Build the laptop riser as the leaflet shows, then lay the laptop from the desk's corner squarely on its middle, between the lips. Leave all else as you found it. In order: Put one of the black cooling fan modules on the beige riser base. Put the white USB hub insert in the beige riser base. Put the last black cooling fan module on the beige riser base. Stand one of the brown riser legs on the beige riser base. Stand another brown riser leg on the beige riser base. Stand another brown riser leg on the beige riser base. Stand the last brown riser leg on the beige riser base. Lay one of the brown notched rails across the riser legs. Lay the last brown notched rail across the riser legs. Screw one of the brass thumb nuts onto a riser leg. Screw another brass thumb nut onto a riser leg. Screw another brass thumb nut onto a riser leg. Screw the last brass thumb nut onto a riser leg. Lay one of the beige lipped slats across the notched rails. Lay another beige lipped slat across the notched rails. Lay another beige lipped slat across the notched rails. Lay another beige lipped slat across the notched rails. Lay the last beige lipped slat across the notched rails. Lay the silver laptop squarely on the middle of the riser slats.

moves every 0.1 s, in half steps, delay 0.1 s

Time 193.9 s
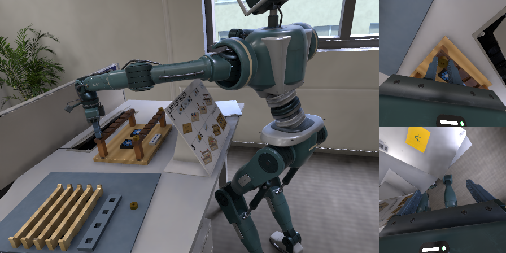C526 R557603600500600501577499564110e619558640 L397624502500600500494500600025e458554462

L500502500500618500500
L500502500500618500500
L500502500500620500500
L500502500500620500500e502500499
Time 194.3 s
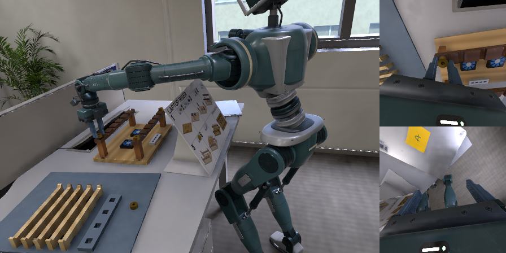C526 R557603600500600501577499564110e619558640 L397624502500600500566500575025e458555462

L500502500500618500500
L500502500500618500500
L500502500500618500500e502500499
L500502500500618500500
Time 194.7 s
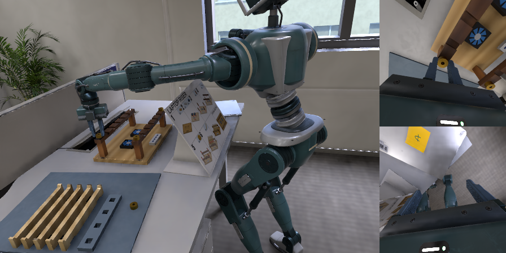C526 R557603600500600501577499564110e619558640 L397624502500600500600500494025e458555462

L500502500500620500500
L500502500500620500500e502500499
L500502500500618500500
L500502500500618500500
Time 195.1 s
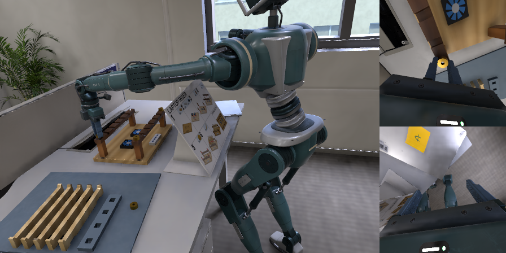C526 R557603600500600501577499564110e619558640 L397624502500600500548500412025e458556461

L500502500500618500500e502500499
L500502500500610500500
L500502500500570500500
hold
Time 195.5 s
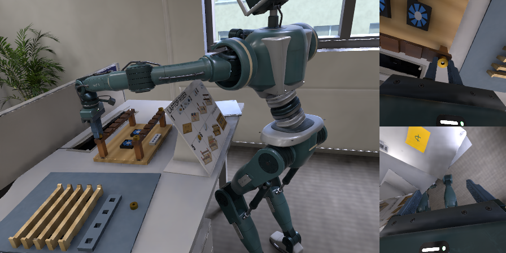C526 R557603600500600501577499564110e619558640 L397624502500600500475500403025e458556461

L500502500500504500500
hold
L500502500500490500510
L500502500500448500507
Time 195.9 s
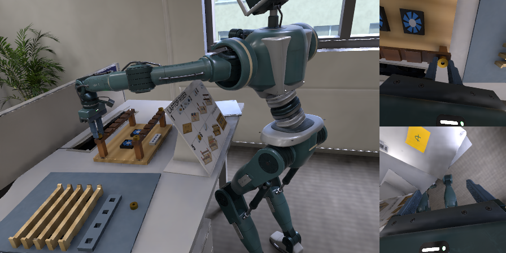C526 R557603600500600501577499564110e619558640 L397624502499600500464500407025e458556461

L500500500500404500500e499494503
L500498500500386500500
L500498500500382500500
L500502500500382500500
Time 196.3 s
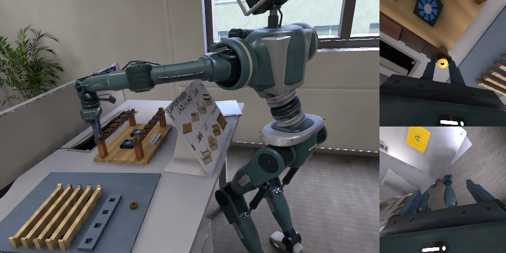C526 R557603600500600501577499564110e619558640 L397624502500600500533500406032e458555462

L500500500500382500500e501496502
L500500500500382500500
L499498503500382500500
L500500500500382500500
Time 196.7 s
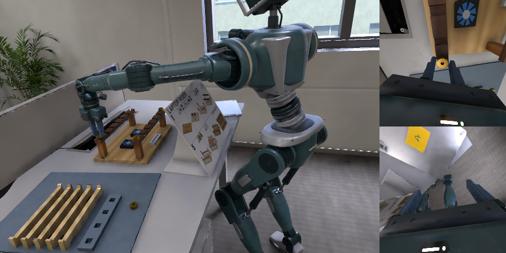C526 R557603600500600501577499564110e619558640 L397624502500600499594500467032e458555462

L500500500501380502500e500494500
L501500497500380500500
L500500500502382499500
L500502500502382499500
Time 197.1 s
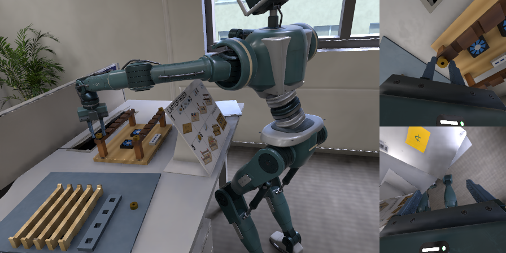C526 R557603600500600501577499564110e619558640 L397624502499600499590501544032e458555462

L500500500500382500500
L500500500500382500500e499494503
L500500500500382500500
L500498500500382500500
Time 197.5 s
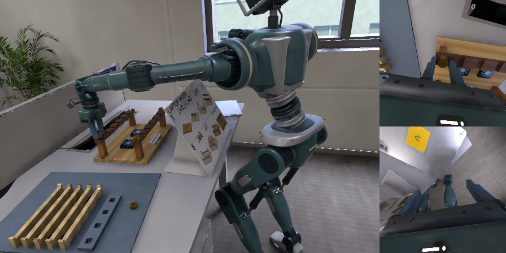C526 R556603600500600501577499564110e619558640 L397624502500600500511500599032e458554462

L500500500500380500500
L500500500500380500500e502498499
L500500500500382500500
L500500500500382500500e501494502
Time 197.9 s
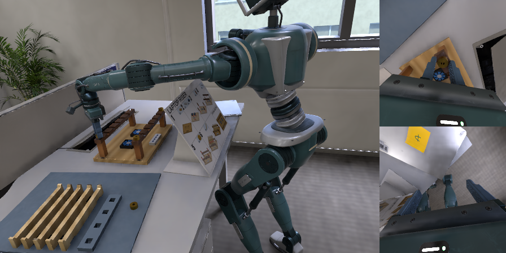C526 R556603600500600501577499564110e619558640 L397624502500600499429500570032e458554462

L500500500500382500500
L500500500501382502500
L500500500501390502500
L500500500500432500500
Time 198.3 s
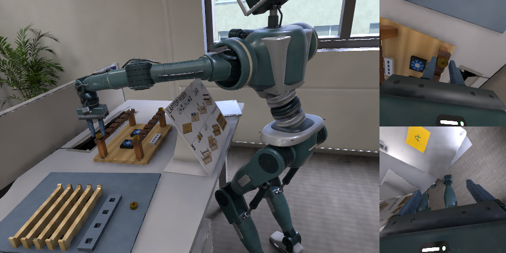C526 R557603600500600501577499564110e619558640 L397624502500600499400500499032e458554462

L500500500500484500484
L500500500500546500500e499494503
L502500499500594500500
L500500500500614500500
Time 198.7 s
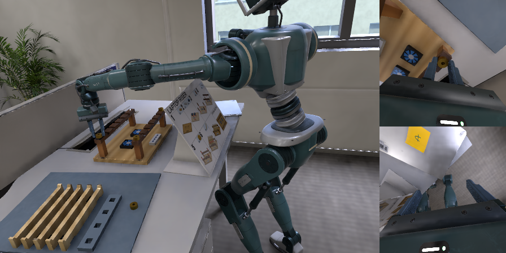C526 R557603600500600501577499564110e619558640 L397624502500600500400500495024e458554462

L500500500500618500500
L500500500500618500500e500498500
L500500500500620500492
L500500500500620500500
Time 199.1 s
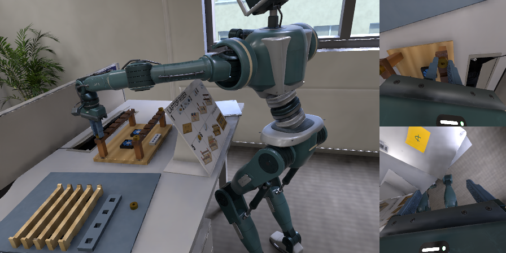C526 R556603600500600501577499564110e619558640 L397624502499600500425500566023e458554462

L500500500500618500500
L500500500500618500500
L500500500500618500500e499498503
L500500500500618500500
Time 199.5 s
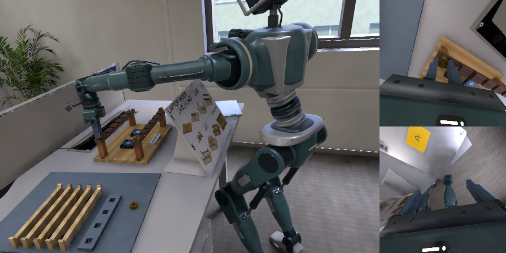C526 R556603600500600501577499564110e619558640 L397624502499600500516500599023e458555461

L500500500498620501500
L500500500498620501500
L500500500500618500500e499496503
L500500500500618500500
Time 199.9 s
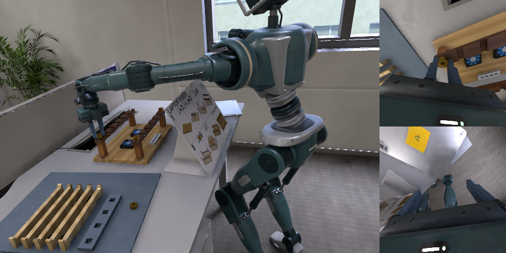C526 R556603600500600501577499564110e619558640 L397624502499600500588500548023e458555462

L500500500498618501500
L500500500498618501500
L500500500500618500500
L500500500500620500500e499498503
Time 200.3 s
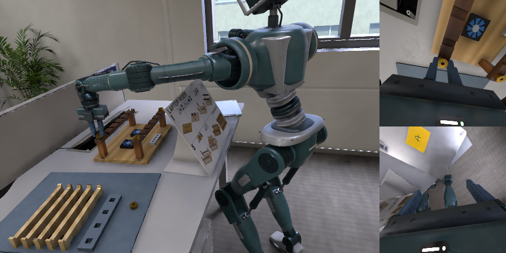C526 R556603600500600501577499564110e619558640 L397625502500600500593500462023e458556461

L500500500500620500500
L500500500500618500500
L500500500500618500500
L500500500500618500500e499498503
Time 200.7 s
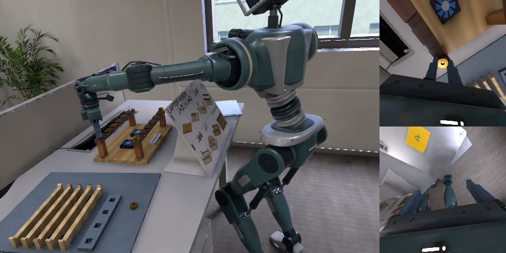C526 R556603600500600501577499564110e619558640 L397625502500600500528500404023e458556462

L500500500500610500500
L500500500500570500500
hold
L500500500500504500500
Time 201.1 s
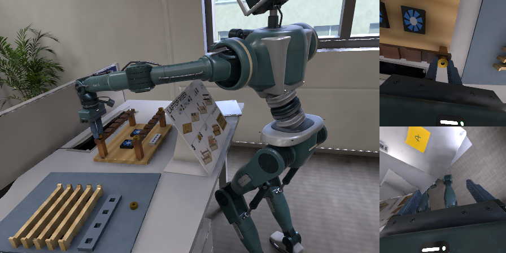C526 R556603600500600501577499564110e619558640 L396625502500600500465500406023e458556462

hold
hold
L500500500500454500510
L500500500500408500509
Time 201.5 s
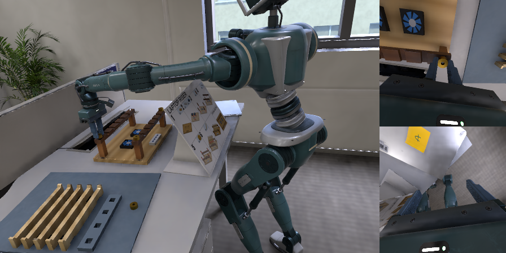C526 R556603600500600501577499564110e619558640 L396625502500600500477500403028e458556462

L502500499500392500500e500496500
L500500500500390500500
L500500500500390500500
L500502500500390500500
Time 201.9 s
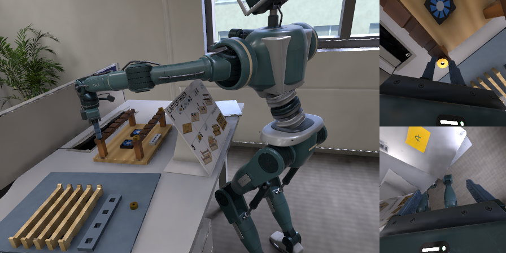C526 R556603600500600501577499564110e619558640 L397625502500600500556500417032e458556462

L500500500500390500500e501494502
L500500500500392500500
L501498502500392500500
L502500499500390500500
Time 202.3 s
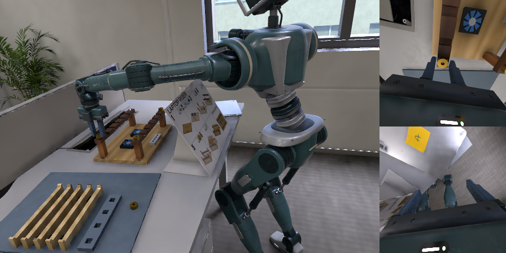C526 R557603600500600501577499564110e619558640 L397625502500600500597500475032e458555462

L499500498500390500500
L500500500500390500500e499496503
L500500500500390500500
L498500501500392500500
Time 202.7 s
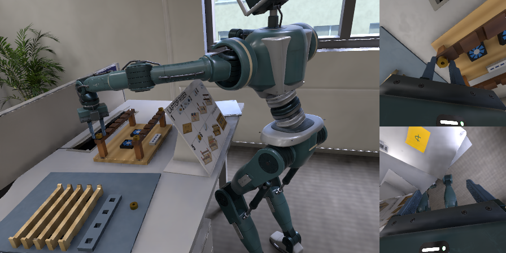C526 R556603600500600501577499564110e619558640 L397625502499600500577501564032e458555462

L500500500500392500500
L500500500500390500500e501494502
L500500500502390499500
L500500500502390499500
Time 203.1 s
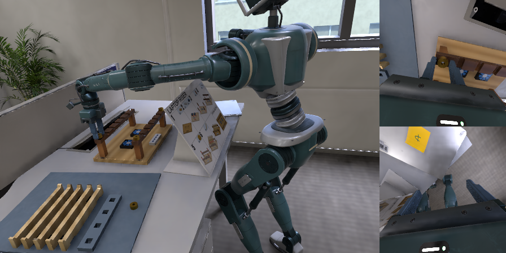C526 R557603600500600501577499564110e619558640 L397625502500600499516501599032e458555462

L502500499500390500500
L500500500500390500500e502496499
L500500500500392500500
L500500500500392500500
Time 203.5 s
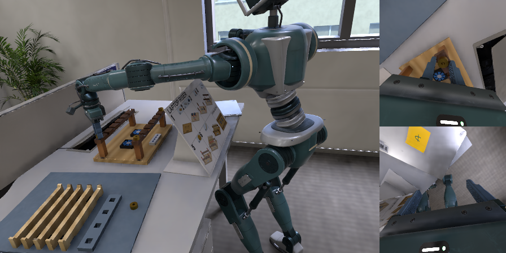C526 R556603600500600501577499564110e619558640 L397625502500600500437500578032e458554462

L500500500500390500500
L500500500500390500500e501494502
L500500500500390500500
L500498500501398502500
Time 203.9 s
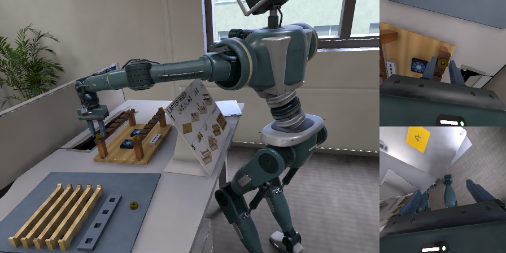C526 R557603600500600501577499564110e619558640 L397625502500600500400500507032e458554462

L500500500500436500500
L500500500500486500484
L498500501500548500500
L500500500500596500500e502498499
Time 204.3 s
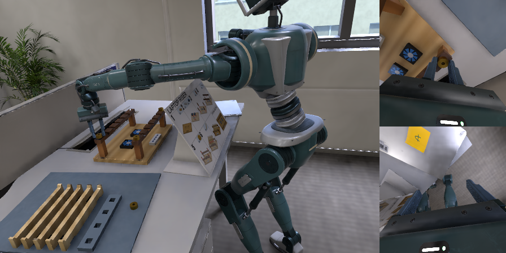C526 R556603600500600501577499564110e619558640 L397625502500600500403500475025e458554462

L500500500500614500500
L500500500500618500500
L500500500500618500500
L500500500500618500500e502498499
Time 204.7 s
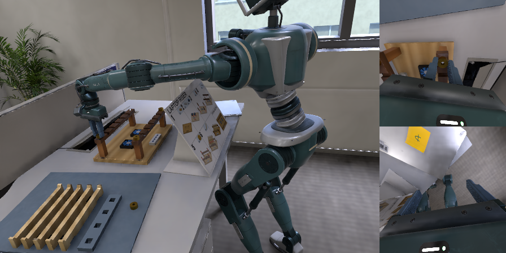C526 R556603600500600501577499564110e619558640 L397625502500600500425500566025e458555462

L500500500500620500500
L500500500500620500500
L500500500500618500500
L500500500500618500500e502500499
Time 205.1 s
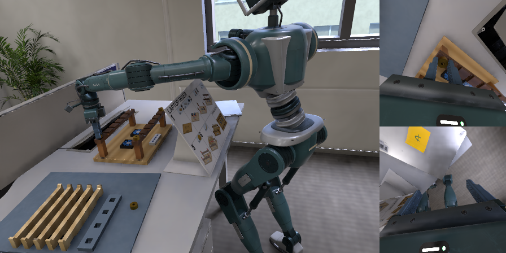C526 R556603600500600501577499564110e619558640 L397625502500600500493500600025e458555462

L500500500500618500500
L500500500500618500500
L500500500500620500500e502498499
L500500500500620500500
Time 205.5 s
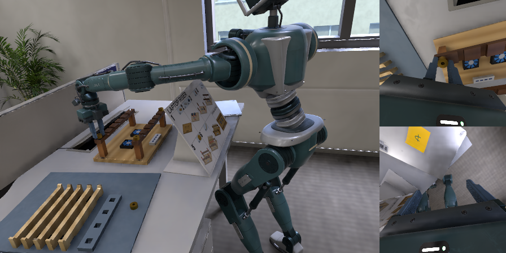C526 R556603600500600501577499564110e619558640 L397625502500600500581501559025e458555462

L501500502500618500500
L500502500500618500500
L500500500500618500500e499496503
L500500500500618500500
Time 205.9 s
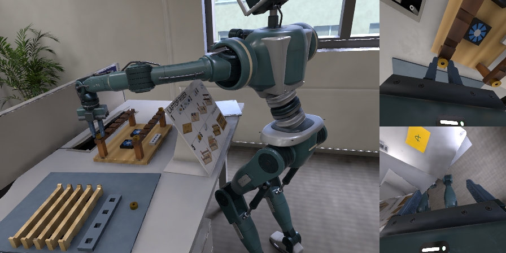C526 R557603600500600501577499564110e619558640 L396625502500600500599500484025e458556461

L500500500498618501500
L500502500498620501500
L500502500500620500500
L502502499500618500500e500498500
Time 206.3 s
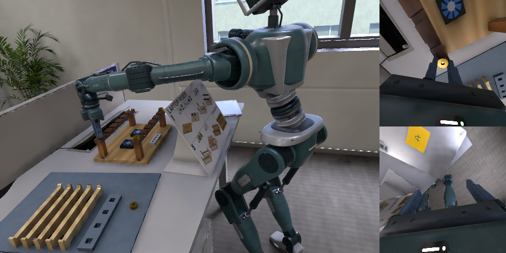C526 R557603600500600501577499564110e619558640 L396625502499600500549500413025e458556462

L500502500500618500500
L500502500500610500500
L500502500500568500500
L500500500500524500500
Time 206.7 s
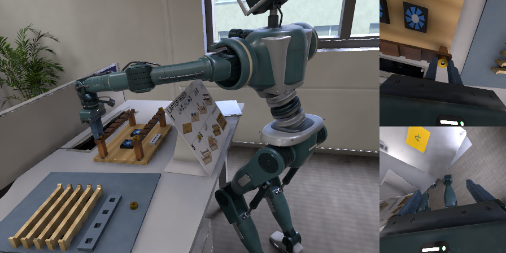C526 R557603600500600501577499564110e619558640 L397625502500600500467500406025e458556461

hold
hold
L500500500500450500510
L500500500500400500508e499496503
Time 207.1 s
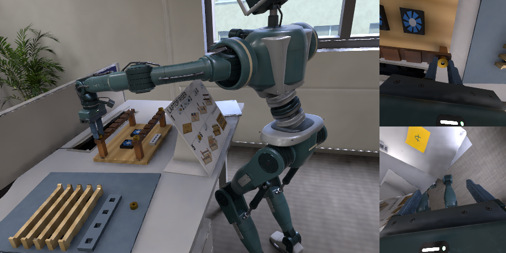C526 R557603600500600501577499564110e619558640 L397625502500600500470500405025e458556461

L500500500500384500500
L501500502500384500500
L500500500500382500500
L499500498500380500500e501496502
